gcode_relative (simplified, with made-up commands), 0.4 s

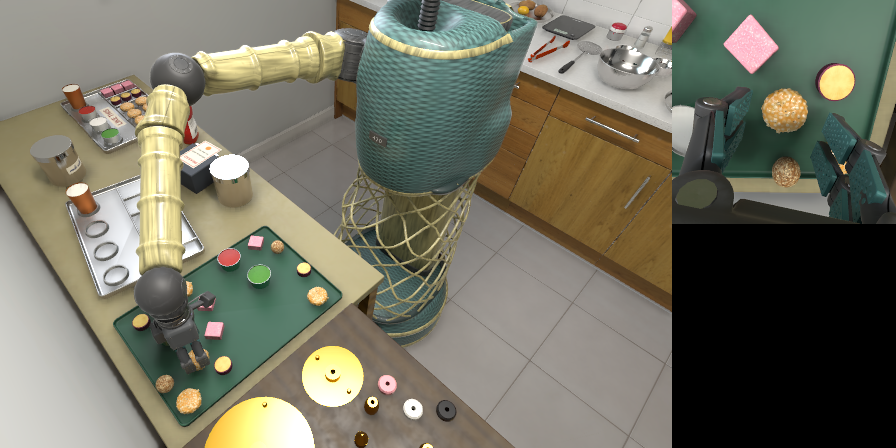R 882 43 66, 0 1 -100, 32 95 1, 69. Base. Camera 978 536 938, -50 -44 -74, -68 73 2

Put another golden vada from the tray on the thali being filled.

G91 G1 X-0.2 Y1.5 Z-30.3 A-0.2 B0.1 C0.0 S68.6
